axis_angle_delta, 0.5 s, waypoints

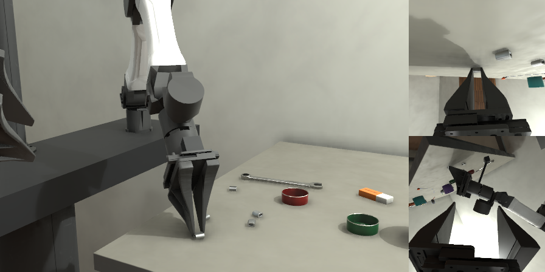R 253 -208 169, 49 80 -34, -66 59 46, 75. L 444 -56 13, 56 -48 -68, 65 76 0, 13. Camera 797 -644 327, -48 84 -23, 87 50 -1

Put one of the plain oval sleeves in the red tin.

right position: 0.0 0.0 0.0
left position: 1.4 4.1 3.5; rotation: 0.16 0.24 0.96 6.0; gripper: 0.3
